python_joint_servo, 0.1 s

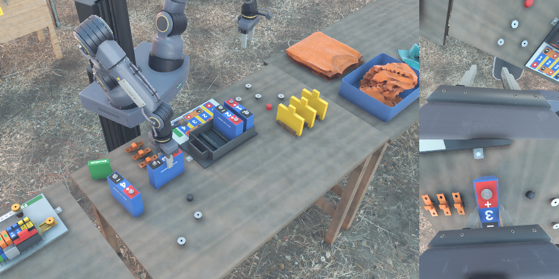R joints 24 23 4 115 -32 40 -67, 380 -343 97, 0 0 -100, 95 -33 0, 40. L joints -7 7 -21 111 -20 59 -4, 371 330 217, 0 1 -100, 0 -100 -1, 58. Torso joints 584. Base. Camera 994 -1105 1213, -34 60 -72, 87 49 0
right.servo_j([0.413, 0.395, 0.062, 2.008, -0.566, 0.692, -1.163])
right.gripper.move(0.040)
left.servo_j([-0.129, 0.129, -0.373, 1.936, -0.350, 1.026, -0.067])
left.gripper.move(0.058)
torso.move(0.584)
base.move(0.000, 0.000, 0.000)

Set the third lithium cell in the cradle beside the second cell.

right.servo_j([0.410, 0.381, 0.068, 2.007, -0.559, 0.707, -1.166])
right.gripper.move(0.000)
